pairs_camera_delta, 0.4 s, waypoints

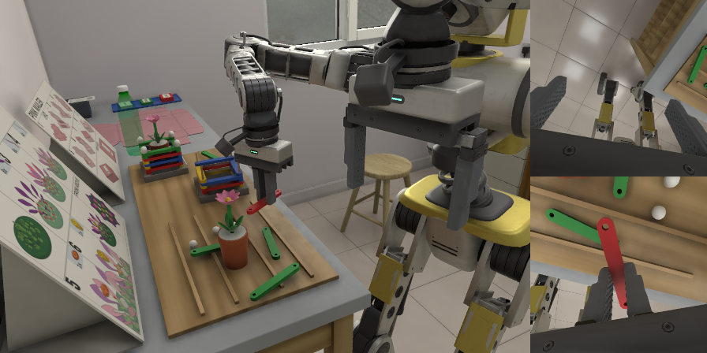R 2 41 791, 7 90 43, -78 -21 59, 14. L 143 18 406, 7 90 43, -62 -30 72, 110. Base. Camera 1355, -7 -90 -43

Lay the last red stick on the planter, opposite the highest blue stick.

R: position x=-84 y=-77 z=+95 rotation rx=+2.6 ry=+26.3 rz=+12.4 grip=-4 | L: position x=+0 y=+0 z=+0 | base forward=+0 left=+0 turn_left=+0.0
